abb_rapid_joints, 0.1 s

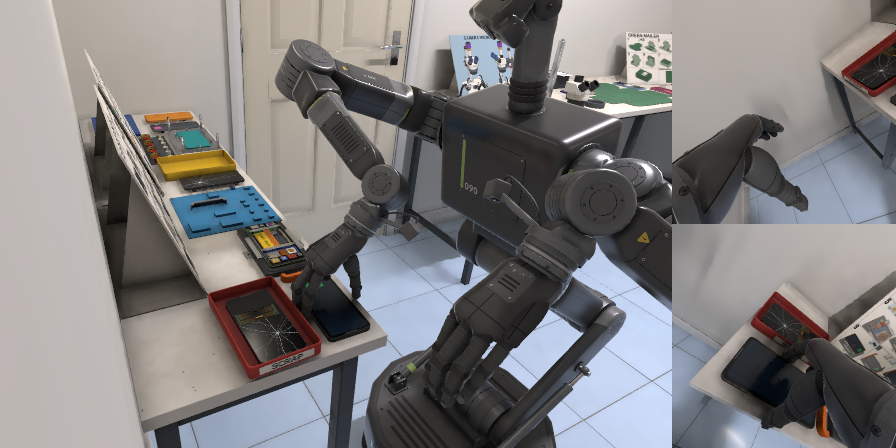R joints 121 14 -116 119 -119 74 -65, 456 -4 814, 0 0 -100, 100 -4 0, 90, tips 15 -6 125, 24 99 126, 6 99 125, -10 40 66, -22 39 59. L joints 69 68 -32 128 68 -96 47, 453 302 939, 0 0 -100, -100 0 0, 96, tips 15 12 123, 21 -106 124, 4 -106 125, -13 -107 122, -28 -104 102. Torso joints 171. Base. Camera 815 554 1341, -47 -73 -49, -85 52 6
T_ROB_R: MoveAbsJ [121.2,14.2,-116.3,119.0,-119.3,74.1,-64.9], vmax, fine, tool0;
T_ROB_R: g_MoveTo 90.2;
T_ROB_R: Set_thumb [15.0,-6.2,124.5];
T_ROB_R: Set_index [23.8,99.4,125.5];
T_ROB_R: Set_middle [5.7,98.6,124.9];
T_ROB_R: Set_ring [-10.2,40.1,65.6];
T_ROB_R: Set_little [-21.8,39.5,59.1];
T_ROB_L: MoveAbsJ [68.7,67.7,-31.7,127.6,68.2,-95.8,46.6], vmax, fine, tool0;
T_ROB_L: g_MoveTo 96.0;
T_ROB_L: Set_thumb [15.0,12.0,123.1];
T_ROB_L: Set_index [21.1,-105.7,124.2];
T_ROB_L: Set_middle [4.0,-106.2,125.3];
T_ROB_L: Set_ring [-12.6,-106.9,121.5];
T_ROB_L: Set_little [-28.2,-104.4,102.2];
Set_torso [170.6];
Set_base [0.0,0.0,0.0];

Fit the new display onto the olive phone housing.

T_ROB_R: MoveAbsJ [121.0,14.2,-116.4,118.8,-119.2,73.9,-65.0], vmax, fine, tool0;
T_ROB_R: g_MoveTo 87.6;
T_ROB_R: Set_thumb [14.9,-3.7,124.5];
T_ROB_R: Set_index [23.8,97.0,125.5];
T_ROB_R: Set_middle [6.4,95.9,125.5];
T_ROB_R: Set_ring [-10.3,40.2,65.8];
T_ROB_R: Set_little [-21.2,39.6,58.6];
T_ROB_L: MoveAbsJ [68.7,67.6,-31.8,127.5,68.2,-95.8,46.5], vmax, fine, tool0;
Set_base [0.0,-0.1,0.0];
